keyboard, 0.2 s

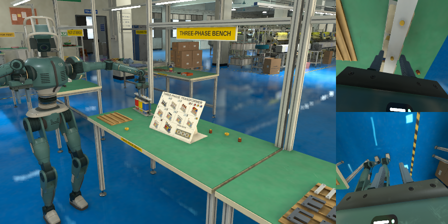R -838 382 1426, 0 100 0, -64 0 -77, 39. L -232 552 2223, 0 100 -1, 85 0 53, 44. Base. Camera 1506, 0 30 95, 100 0 0

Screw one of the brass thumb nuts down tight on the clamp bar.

L> r1
